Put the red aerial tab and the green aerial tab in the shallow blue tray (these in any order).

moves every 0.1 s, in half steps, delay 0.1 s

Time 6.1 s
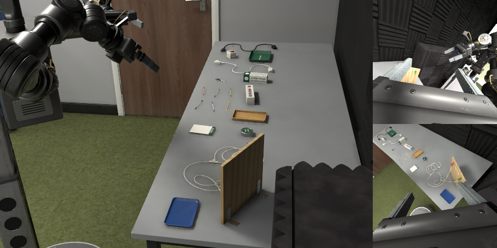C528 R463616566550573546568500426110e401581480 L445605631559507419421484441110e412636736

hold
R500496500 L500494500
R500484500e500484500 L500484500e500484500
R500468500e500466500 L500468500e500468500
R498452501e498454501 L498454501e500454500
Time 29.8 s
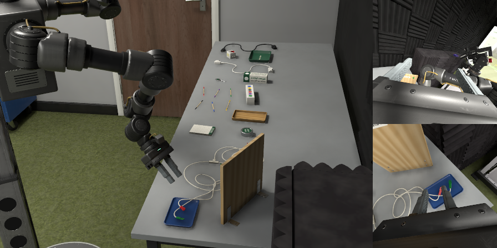C528 R481725572558571460444500417033e471627583 L445580631559507419421484441110e412611736

done
